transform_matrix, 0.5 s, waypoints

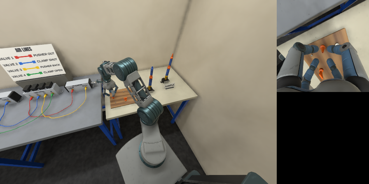R 635 49 85, 0 0 -100, 9 -100 0, 42, tips 0 -30 157, 30 0 157, 0 30 157, -30 0 157. Base. Camera 8 123 742, 58 -34 -74, -50 -86 0
matrix: 0.996 0.092 -0.003 0.635 0.092 -0.996 -0.001 0.049 -0.003 0.000 -1.000 0.085; gripper: 0.042; thumb: 0.000 -0.030 0.157; index: 0.030 0.000 0.157; middle: 0.000 0.030 0.157; ring: -0.030 0.000 0.157
base: 0.000 0.000 0.000

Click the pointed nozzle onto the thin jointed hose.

matrix: 0.996 0.094 -0.001 0.635 0.094 -0.996 0.000 0.049 -0.001 0.000 -1.000 0.062; gripper: 0.033; thumb: 0.000 -0.025 0.157; index: 0.025 0.000 0.157; middle: 0.000 0.026 0.157; ring: -0.026 0.000 0.157
